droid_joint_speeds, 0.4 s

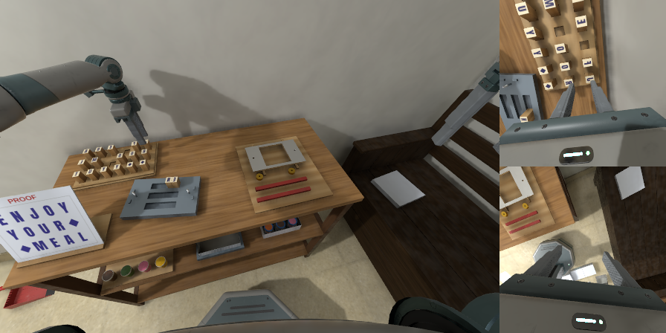R joints 122 82 -88 121 -68 116 -118, 388 -473 325, 0 0 -100, -30 -96 0, 102. L joints 93 41 -100 67 96 -83 -55, 731 382 90, -1 -1 -100, 99 16 -1, 40. Torso joints 662. Base. Camera 133 -6 583, 65 -4 -76, -6 -100 0

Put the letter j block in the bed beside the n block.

[0.00, 0.00, 0.00, 0.00, 0.00, 0.00, 0.00, 0.21, -0.04, -0.04, 0.02, -0.12, 0.00, 0.01, -0.06, 0.69, 0.000, 0.000, 0.000, 0.000]
